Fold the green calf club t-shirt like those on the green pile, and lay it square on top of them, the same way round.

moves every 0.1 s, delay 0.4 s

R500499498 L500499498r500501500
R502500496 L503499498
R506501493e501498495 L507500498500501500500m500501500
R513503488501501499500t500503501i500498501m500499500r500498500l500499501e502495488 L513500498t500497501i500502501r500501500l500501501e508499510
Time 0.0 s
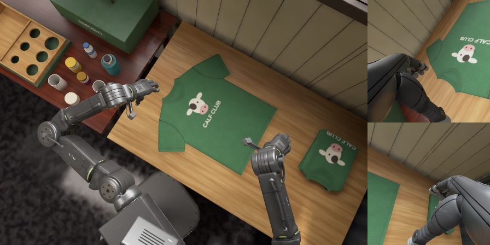C580 R575731271500600500579500562081t513490603i518589604m503590605r489590602l476588586e570697182 L465755320500600500421500438081t513510603i518411604m503410605r489410602l476412586e384744281

R519504483t500509502i500495501m500497500r500497500l500498501e503492483 L520501497500502500500t500490503i500505502m500503501r500503500l500502501e513499515
R526505478501502499500t500502500i500499500m500499500r500497500e503490477 L527501496500503500500t500499500i500501500m500501500e517498520
R531506474501503499500t500512502i500494501m500495500r500497500l500498501e502488474 L533502496501504500500t500489502i500506502m500505500r500503500l500502501e520494522
R534507471501503498500t500499500i500499500m500497500l500501500e503491472 L536502496501504500500t500501500i500500499m500501500l500499500e522490523
R535507470501503498500t500499500m500499500r500499500e506498472 L537502496500504500500t500496501i500499500r500503500l500503501e523486523
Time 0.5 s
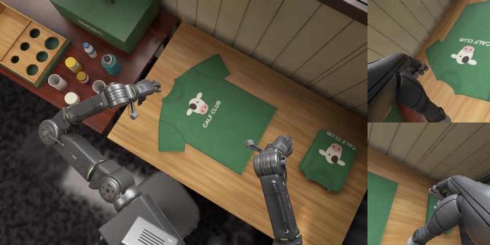C580 R579732269501600501579499561081t513493604i518586605m503589605r490588602l476587586e571696178 L469756320500600499421500439081t513507604i518413605m503412605r490412602l476413586e386744284

R536508470501503498500t500497499i500501500m500499500r500498500l500498501e509504473 L537502496500504499500t500489501i500503501m500502500
R536508470501503498500t500505500i500497500m500498500r500496500l500495502e510508474 L538502496500504499500t500501500i500501500m500500499r500503500l500502501
R536508470501503498500t500501500i500497500r500498500l500498501e510510474 L538503496501504499500t500493501i500506501m500503500l499500500
R535508470501503498500t500506501i500496501m500498500r500496500l500498501e509511475 L538503496501504500500t500506498i500497499m500502500r500502500l500499500
R536508470t500515501i500492501m500495500e509512476 L537503496500504500500t500503498i500496498m500505500r500502500l500501500
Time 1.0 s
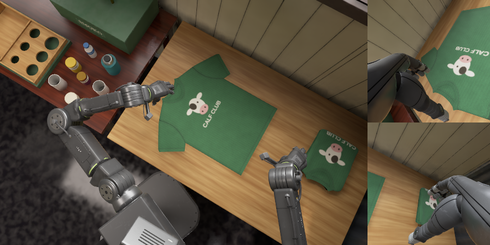C580 R593735258503600502581496558076t513496605i518584605m503585605r490585602l477585587e573694167 L483757319499600500417499444072t513500606i518416606m503414606r490417602l477418589e395739293

R536509470501503498500t500499500i500499500m500499500r500497500l500499500e508511476 L538502496500504499500t500504498i500495498m500505500r500502500e528474515
R536508470t500506500i500496500m500497500r500498500e507511477 L538502496500504499500t500500499i500501499m500501500
R535508470501503498500t500493498i500503499m500497500r500498500l500499500e506511478 L538502496501504499500t500489501i500499500m500503500r500503500l500501501
R535508470501503498500t500497499i500499499m500495500r500497500l499500500e505512479 L537502496501504499500t500497500i500493498l500502501
R535508470501503498500t500499500m500498500r500496500l499499500e504512480 L537503496500504499500t500499500i500498498m500504500r500504500l500503501e534474509
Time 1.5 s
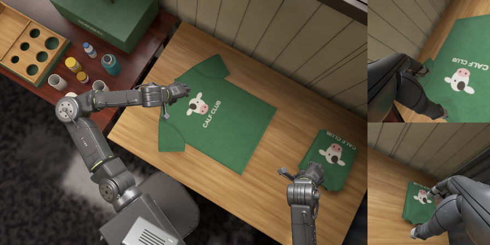C580 R608738247505600503583494555059t513507606i518576606m503580605r490580602l477580590e578698156 L499758318499600499414499449068t513501605i517421607m503420605r490420602l477420590e406730301

R535508470501503498500t501514500i500492500m500496500e504512482 L538503495500504499500t500501499i500504498m500504500r500503500l500503501e535473507
R536508470501503498500t500501499i500497500r500498500e504512483 L538502496500504499500t500499500m500504500r500503500l500502501e537471505
R536508470501503498500t500499499i500498500m500496500r500498500l500501500e503512484 L538502496501504499500t500496500i500497500m500502500
R535508470502503498500t500500499i500496500m500497500r500497500l500501500e503512485 L537502496501504499500t501484499i500502501m500505500r500504500l500503501
R533508472t500509500i500493500m500496500l500500499 L535503496500503499500t500498500i500503500m500503500r500503500e538481501
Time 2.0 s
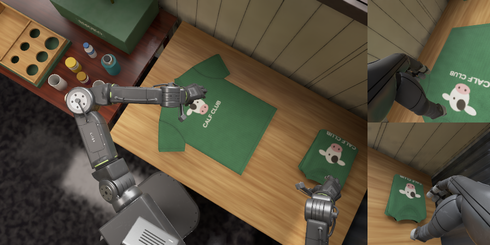C580 R625742234508600505585490551052t513509605i518573605m503575605r490575602l477573592e580703147 L517760317499600500411499454059t513496605i517424606m503425605r490424602l477423591e419719305

R530507474501502498500t500503500i500498500m500499500r500498500 L533502497500503499500t500501500i500505499l500503500
R525506479501502498500t500498500i500502500m500499500l499501499 L527502497500503499500t499503500i500496499m500501500r500501500
R519504483l499500500 L521501498t500502500i500503500
R512502489 L513501498
R506500494500501499500t500499500l500499500 Le510493498
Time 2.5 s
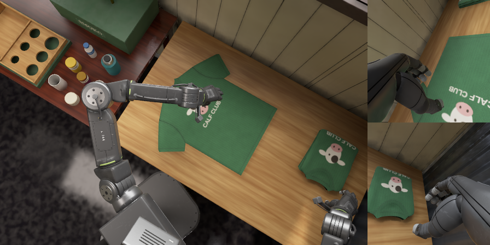C580 R640746223511599506587488548045t513511605i518568605m504571605r490572602l477573592e581707141 L532761316500600500409500459050t513491605i517427606m504429605r490428602l477427592e434709307

hold
hold
hold
hold
hold
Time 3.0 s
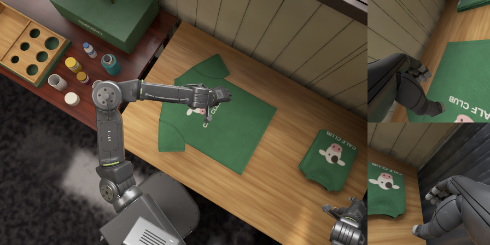C580 R644747219512599507587486547050t513508604i518571605m504571605r490572602l476572591e581709139 L536761316500600500408500460049t513491605i517429606m504430605r490429602l477428592e440706306

hold
R498499499 L498499499
hold
R498499499 L498498499
R498499499
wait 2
B500500501
B502500510
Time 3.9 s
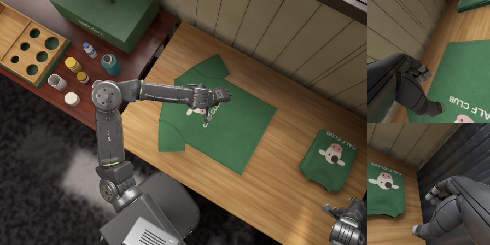C580 R644747219512599507587486547050t513508604i518571605m504571605r490572602l476573591e581709139 L536761316500600500408500460049t513491605i517429606m504430605r490429602l477428592e440706306

B504501526
B506502542
B508503555
B509503563
L498500500 B510503567
B510503565
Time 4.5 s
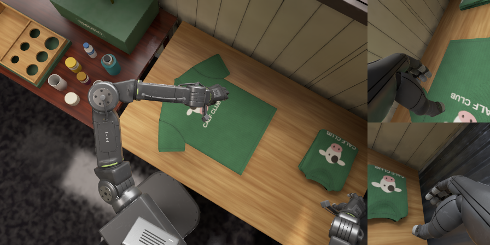C580 R642747233511599508584486553050t513508604i518571605m504571605r490572602l476573591e585709148 L528761321500600500411500454049t513491605i517429606m504430605r490429602l477428592e432706305

B508503559
B506502548
B505501534
B503501517
hold
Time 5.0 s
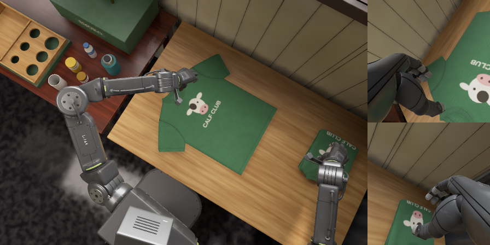C580 R627747279509599510569486571050t513508604i518571605m504571605r490572602l476573591e592709183 L495761338500600500425500434049t513491605i517429606m504430605r490429602l477428592e406706299

hold
hold
hold
hold
hold
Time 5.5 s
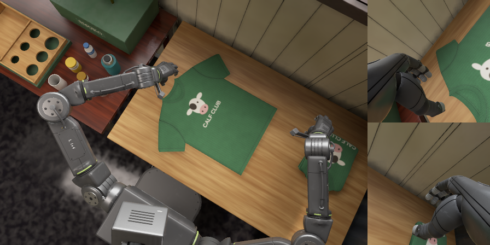C580 R621747290509599510564486575050t513508604i518571605m504571605r490572602l476573591e593709192 L486761341500600500429500429049t513491605i517429606m504430605r490429602l477428592e399706296

L498499500
L495497501500499500500
L488495505500496499500
L480492509500494499500e490496493
L471489514499491498500e485494490
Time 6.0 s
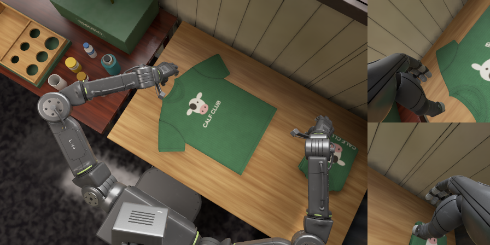C580 R622747290509599511564486575050t513508604i518571605m504571605r490572602l476573591e593709192 L486761340500600500429500429049t513491605i517429606m504430605r490429602l477428592e400706296

L462486516498489497500e481493486
L454485518498486496500e476495483
L448484518497484494500e471498480
L443484517495482492500e468502478
L440486515493481489500e466506476
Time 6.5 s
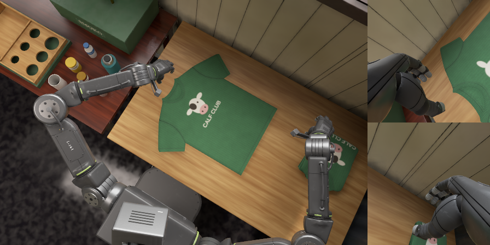C580 R622747290509599511564486575050t513508604i518571605m504571605r490572602l476573591e593709192 L478758345503600499436501423049t513491605i517429606m504430605r490429602l477428592e394705293

L439490512492481487500e465512475
L441495509490482484500e466518476
L446501505489483481500e467526477
L454509502487484479500e471532480
L465517499485486477500e476539485
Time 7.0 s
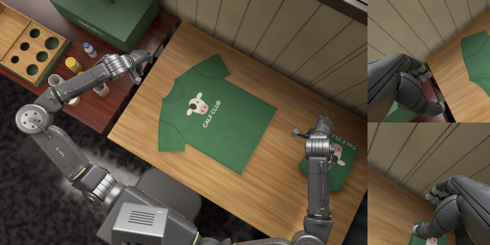C580 R622747290509599511564486575050t513508604i518571605m504571605r490572602l476573591e593709192 L457753351514599495455502411049t513492605i517429606m504430605r490429602l477428592e380707283

L479524497483489476500e483545492
L494533498483492477500e491549500
L509547500484495482500e500556509
L524561503486497488500e512560519
L542570504488501495500e525560527
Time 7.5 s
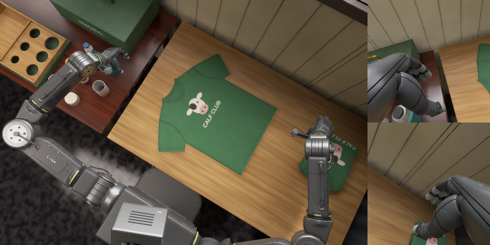C580 R621746290509599511564486575050t513508604i518571605m504571605r490572602l476573591e593709192 L438756352548586484478494403049t513492605i517429606m504430605r490429602l477428592e368721275

L561569502492505501500e538551536
L577560499495509506500e549540541
L585549495500512510500e556525543
L587536493504514513500e560511542
L583523493509516515500e563499540
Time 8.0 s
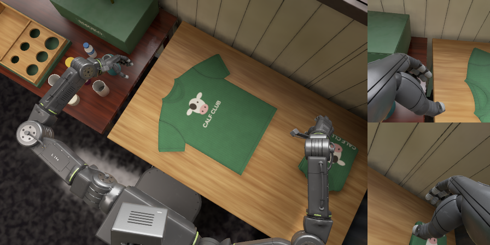C580 R621747290509599511564486575050t513508604i518571605m504571605r490572602l476573591e593709192 L446777354563572471480480404049t513492605i517429606m504430605r490429602l477428592e373744282

L576512495513516517500e563487536
L566503498516515518500e561478531
L556496502519513519500e557471525
L545489505521511519500e551466519
L535484509521510517500e546465514
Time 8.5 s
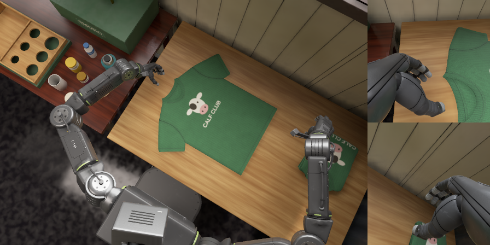C580 R622747290509599511564486575050t513508604i518571605m504571605r490572602l476573591e593709192 L479795352545581462465476409049t513492605i517429606m504430605r490429602l477428592e397749299

Re500501502 L526481511521508515500e539466509
L519480513519506513500e532470505
L513481512516505512500e528474503
L509483510513503509500e521479501
L506486507510502506500e517485501
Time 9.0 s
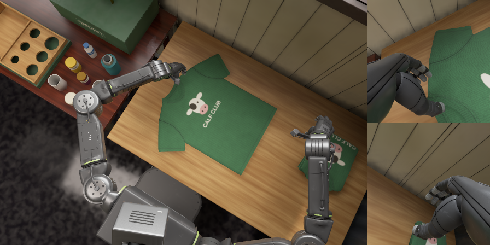C580 R622747290509599511564486575050t513508604i518571605m504571605r490572602l476573591e593709192 L500793356514597482453490412049t513492605i517429606m504430605r490429602l477428592e417736307

L503491504
L500495502503501502500
hold
hold
hold
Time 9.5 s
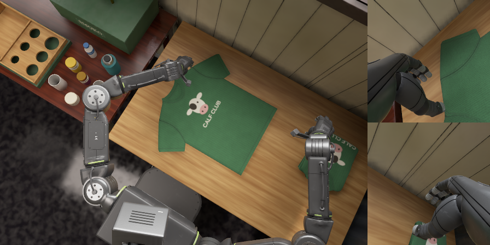C580 R622747290509599511564486575050t513508604i518571605m504571605r490572602l476573591e593709192 L504787360501600499449499414049t513492605i517429606m504430605r490429602l477428592e425728308

R497503501
R494507502499499500500
R490514505499498501500
R486520508498497501500
R483525511498497502500
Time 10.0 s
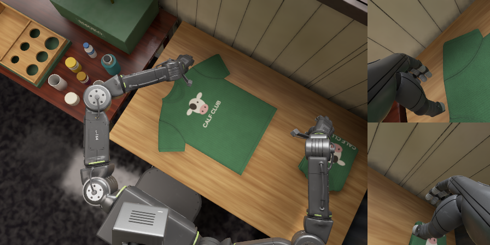C580 R621747290509599511564486575050t513508604i518571605m504571605r490572602l476573591e593710192 L504787361500600500449500414049t513492605i517429606m504430605r490429602l477428592e425727308

R480529512498496502500
R479531513498496502500e498506517
R478532513498496502500
R479532513497496502500
R478533513497496502500
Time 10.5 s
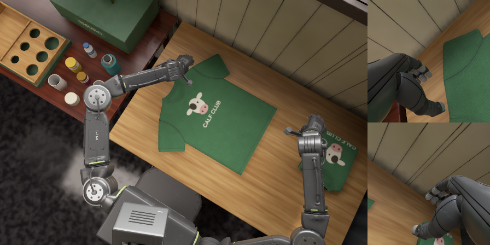C580 R616755294507599508562489578050t513508604i518571605m504571605r490572602l476573591e593712195 L504787361500600500449500414049t513492605i517429606m504430605r490429602l477428592e425727308

R479533513497496502500
R478533514498496502500
R478532514498495502500
R478531513498495502500
R480530512498496502500e494511520
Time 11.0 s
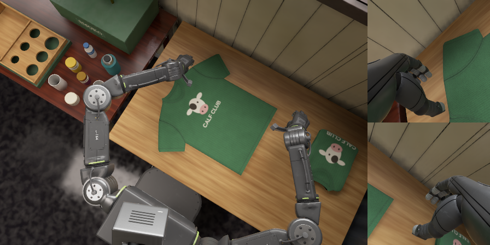C580 R607769299504600504557494582050t513508604i518571605m504571605r490572602l476573591e592715203 L504787361500600500449500414049t513492605i517429606m504430605r490429602l477428592e425727308

R482527511498497501500e493509520
R486521508498498501500
R489515505499498501500
R493508503
L500499498
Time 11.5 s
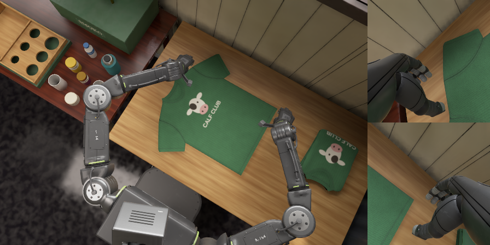C580 R599782305501600501552499585050t513508604i518571605m504571605r490571602l476573591e590720210 L504787361500600500449500414049t513492605i517429606m504430605r490429602l477428592e425727308

hold
hold
hold
R500503499 L500503499
R500507499 L500507499
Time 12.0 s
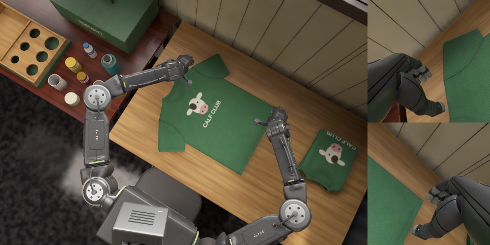C580 R596787307500600500551500586050t513508604i518571605m504571605r490571602l476573591e589722213 L504787361500600500449500414049t513492605i517429606m504430605r490429602l477428592e425727308

R500513499 L500513500
R500518499 L499518500
R500524499 L499524500
R500528500 L499527500
R500529500 L500530500
R500529500e496513509 L500530500
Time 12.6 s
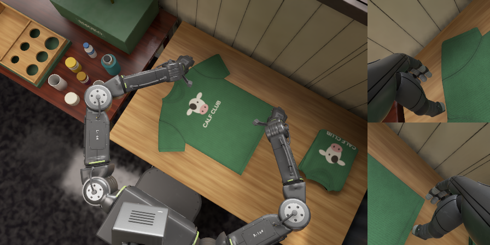C580 R596791307500600500551500586050t513508604i518571605m504571605r490571602l476573591e589724214 L504791361500600500449500414049t513492605i517429606m504430605r490429602l477428592e426729308

R500528499 L500528499
R500524499 L500524499
R500520499 L500519499
R499514499 L499514499
R499508499 L499508499
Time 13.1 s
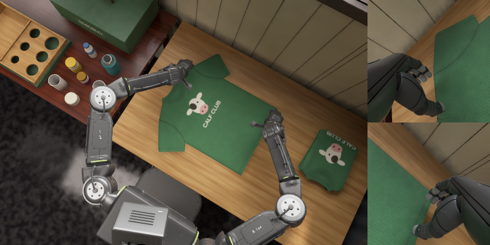C580 R597802307500600500551500586050t513508604i518571605m504571605r490571602l476573591e588729216 L504802361500600500449500414049t513492605i517429606m504430605r490429602l477428592e428735308

Le504500500
hold
hold
hold
hold
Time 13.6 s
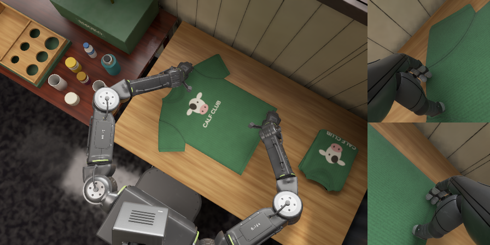C580 R597808307500600500551500586050t513508604i518571605m504571605r490571602l476573591e587733218 L504808361500600500449500414049t513492605i517429606m504430605r490429602l477428592e429738308

R500501499 L500500499
R500502499 L500501499
R499503499 L500503499
R499503499 L500503499
hold
R500503499
Li501500499
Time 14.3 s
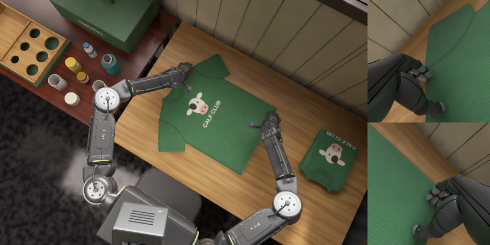C580 R597809307500600500551500586050t513508604i518571605m504571605r490571602l476573591e587733218 L504809361500600500449500414049t513492605i517429606m504430605r490429602l477428592e429738308

Lt500501500
Rt500501500
Lm500499500
hold
Rt500505500i500498500m500499500r500495500l500495500 Lt500497500i500503501m500501500r500505500l500505500
Rt501514499i500493500m500497500r500494500l500494500 Lt501489499i500507500m500503500r500507500l500506500
Rt501523497i500489499m500494500r500494500 Lt501482498i500510500m500505500l500505500
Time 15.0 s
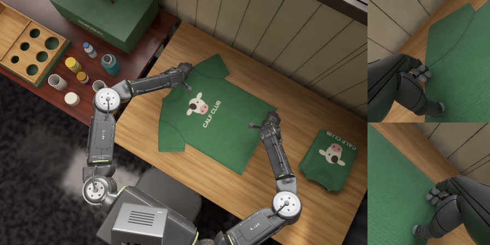C580 R597809307500600501551499586050t513508604i518570605m503571605r490571602l476572591e587733218 L505809361500600500449500414050t512492605i518429605m504429605r490429602l477428592e430738308

Rt501522496i500488498m500493499r500496500l500497500 Lt501482497i500510499m500506499r500504500l500503500
Ri500489498m500492499r500494500l500494500 Lt501487498i500509499m500507499r500505500l500505500
Rt500503500i500494500m500494500r500492500l501492500 Lt500495499m500506499r500507500l500507500
Rt499496502r500493500l501493500 Lt500501501m500504500r500507500l500507500
Rt499494502i500499501m500498501r500494500l500495500 Lt499504501i500502500r500506500l500505500
Rt500495501i500500501r500498500l500498500 Lt499504501i500500501r500502500l500502500
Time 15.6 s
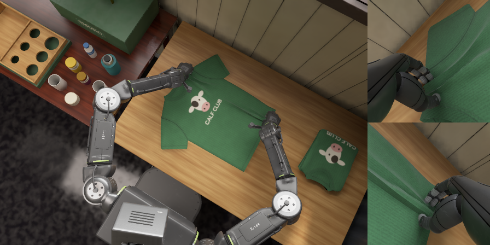C580 R597809307500600501551499586018t514530601i518559604m504563604r490563602l476565591e587733218 L505809361500600500449500414023t514474602i518439605m504436604r490437602l477435592e430738308

R499502498t500492502i500503501m500502501r500503500l500503501 L499501499t499507501i500497501m500498501r500497500l500497500
Rt500489502i500507501m500505501r500508500l500508500 Lt499509501i500494501m500496501r500492500l500493500
Rt499489501i500507500r500508500l500508500 Lt500509502i500493501m500496501r500492500l500492500
Rt499490500i500507500m500505500 Lt500508501m500496500
Rt499492500i500506500 Lt500507500i500495500
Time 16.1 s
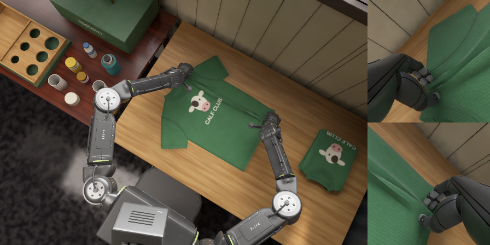C580 R597809307500600501551499586020t513525603i517557605m504559605r490557602l477558592e587733218 L505809361500600500449500414023t513476603i518442605m504440604r490443602l477442592e430738308

Rt500493500m500504500 Li500496500
Rt500494501i500504501 Lt500504500i500496500
Rt500503500i500499500m500500501r500496500l500496500 Lt500497500i500501500r500504500l500504500
Rt501515498i500493499m500496500r500495500l500495500 Lt501485498i500507499m500503499r500505500l500505500
Rt502527494i500487498m500493499 Lt502474494i500513498m500506499
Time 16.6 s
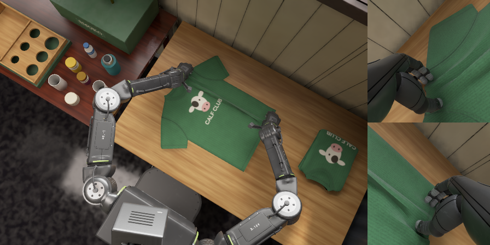C580 R597809307500600500551500586039t512513604i517564605m504565605r490564602l477566592e587733218 L505809361500600500449500414039t513487604i518436605m504435605r490435602l477434592e430738308

Rt503530490i500484497m500491498r500497500 Lt503469489i499516496m500508498
Rt502523491i500486496m500492498r500496500l500496500 Lt502476490i499515496m500509498r500504500l500504500
Rt501507498i500493498m500495499r500494500l500494500 Lt501491497i500508498m500506499r500506500l500506500
Rt499498503i500496500m500498501r500494500l500494500 Lt500501502i500505500m500502501
Rt499496503i500497500 Lt499503502i500504500r500504500l501504500
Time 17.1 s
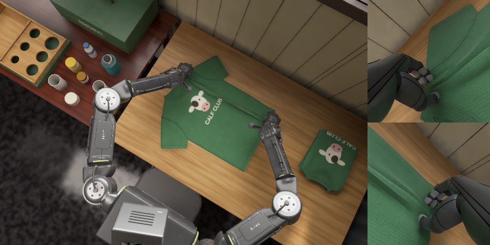C580 R597809307500600500551500586008t514536600i517554604m504558604r490559602l477561592e587733218 L505809361500600500449500414009t514465599i517446603m504441604r490440602l477439592e430738308

Rt499493503i500499500m500500501r500499500l500499500 Lt499505503i500502500m500500501r500501500l500501500
Rt499488503i500504501m500502501r500504500l500503500 Lt499510503i500497501m500498501r500497500l500497500
Rt499485503i500506501m500504501r500506500l500505500 Lt499514503i500494501m500497501r500495500l500495500
Rt499487502i500507501 Lt499513502
Rt499489502i500506501m500504501 Lt499510502i500494501m500498501
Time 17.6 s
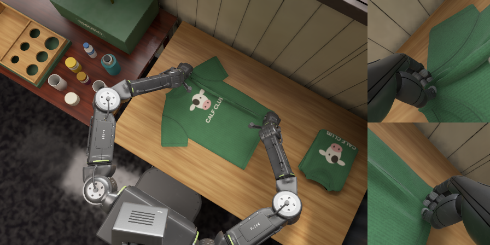C580 R597809307500600500551500586006t514534602i518552604m504554604r490553602l477555592e587733218 L505809361500600500449500414008t514466602i517448604m504445604r490446602l477445592e430738308

Rt499495501i500501501m500500501r500499500l500499500 Lt500503501i500499501m500501501r500501500l500501500
Rt500504500i500499500r500495500l500495500 Lt500494499i500501500m500501500r500505500l500505500
Rt501513497i500494499m500497499 Lt501486497i500506499m500503499
Rt502520494i500491497m500496498 Lt502482495i500508498m500504498r500504500l500504500
Rt502519493i500491497m500495498r500498500 Lt502484495i500508498m500504499
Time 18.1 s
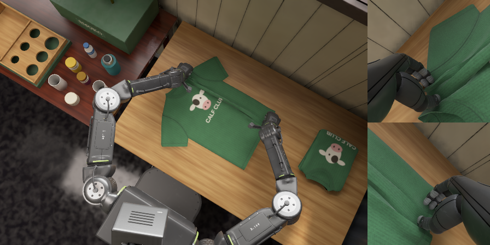C580 R597809307500600500551500586022t513523604i518558605m504558605r490558602l476559592e587733218 L505809361500600500449500414024t512479604i517443605m504442605r490442602l477440592e430738308

Rt502516493i499491497m500495499r500498500l501499500 Lt502484493i500510497m500505498r500502500l500502500
Rt502515492i499490497m500495499l500498500 Lt502484492i500511496m500506498r500502500l500502500
Rt503519490i499487496m500494499r500498500 Lt502482491i499513496m500506498r500502500l500502500
Rt503520489i500486495m500494498r500498500l500498500 Lt503480489i499514495m500507498r500502500l500502500
Rt503520488i500484494m500494498r500498500l500498500 Lt503478488i499516494m500507498r500502500
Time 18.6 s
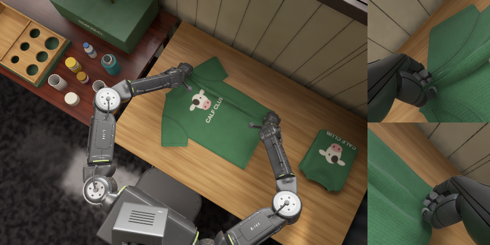C580 R597809307500600500551500586001t514538600i517552603m504552603r490552602l477554592e587733218 L505809361500600500449500414003t514463601i518448604m504447604r490448602l477447592e430738308

Rt503521488i499483494m500493498r500497500l500497500 Lt503477487i500517494m500508498r500502500l500502500
Li500518493r500502500
Lt503476486m501509497r500502500l500502500
Rt504522487i501481493m501493497r500498500l501498500 Li497518492r500502500l500502500
Rm501492497 Lt502475485m501510496
Li498519492
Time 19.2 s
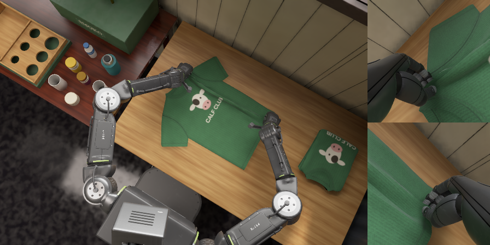C580 R597809307500600501551500586000t514540600i517552604m503550604r490549602l476551592e587733218 L505809361500600500449500414002t514463601i518448605m503448604r490451602l476449592e429738308

Rr500498500l500499500
Rt503522486l500499500 Lr500501500
Rm500492496 Ll500501500
R499502499l500499500 Lt502474485
Ri494482492
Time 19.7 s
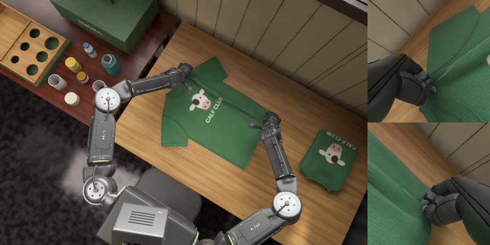C580 R597809307500600501551499586000t515542600i522550605m504549604r490546602l477548592e587733218 L505809361500600500449500414001t514463601i518449605m504449605r490453602l476452592e430738308

Lm500510496
Rm501492497 Li497519492r500501500
Rt505521487i501480492 Lt502474484
Ll501501500
Rt506522486m501491496 Lm500510495
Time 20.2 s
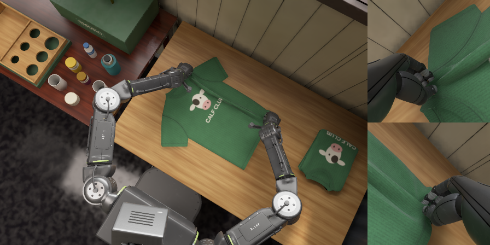C580 R597809307500600501551499586000t512542600i516551605m503549604r490545602l477547592e587733218 L504809361500600500449500414001t515462602i520449605m504449605r490454602l476453592e429738308

Rm501490496r500499500l500499500 Li492516493
hold
Ri501480491 Li494517493
Li498519492
hold
Lt503474484m500510496
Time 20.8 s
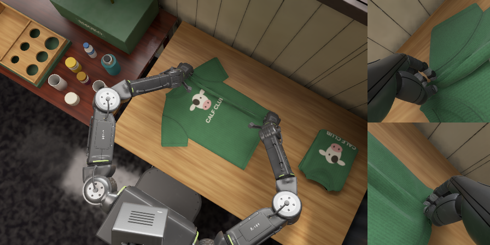C580 R597809307500600501551499586000t512542600i516551605m503549605r490545602l477546592e587733218 L505809361500600500449500414000t514462602i520450605m504450605r490455602l477454592e430738308

hold
Lr500501500
Lt503474484l500501500
hold
hold
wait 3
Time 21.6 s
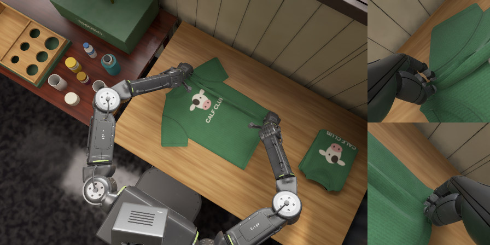C580 R597809307500600501551499586000t511542600i515551605m503549605r490544602l477546592e587733218 L504809361500600500449500414000t514462602i523451605m503451605r490456602l477455592e430738308

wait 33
R500500498 L500499499
R500496498 L500495499
R500491498 L500490499
R499485498 L499484499
R499480498 L499478498t503474484
R499477498 L499475498501500499500
R499475499502500499500e501487497 L499474499502500499500
R500474500503500498500 L499474500503500498500m501510496
R500475499503500498500 L499474500503500498500
